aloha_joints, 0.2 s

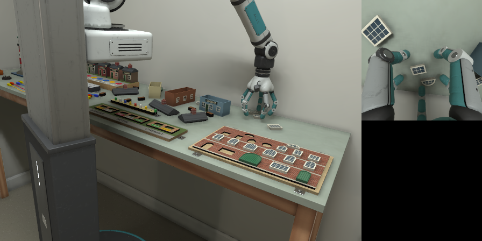R joints 14 63 77 0 39 -77, 664 -154 883, 0 0 -100, 46 89 0, 91, tips 0 -53 147, 51 -16 147, 31 43 147, -31 43 146, -52 -17 147. Torso joints 829. Base. Camera -316 -819 1244, 61 71 -35, 77 -63 6
[0.251, 1.100, 1.349, -0.002, 0.688, -1.345, 0.57, 0.000, -0.053, 0.147, 0.051, -0.016, 0.147, 0.031, 0.043, 0.147, -0.031, 0.043, 0.146, -0.052, -0.017, 0.147, 0.829, 0.000, 0.000, 0.000]

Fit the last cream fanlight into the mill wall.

[0.240, 1.099, 1.338, -0.002, 0.702, -1.404, 0.45, 0.000, -0.042, 0.147, 0.040, -0.013, 0.147, 0.024, 0.034, 0.147, -0.024, 0.034, 0.146, -0.041, -0.014, 0.147, 0.829, 0.000, 0.000, 0.000]
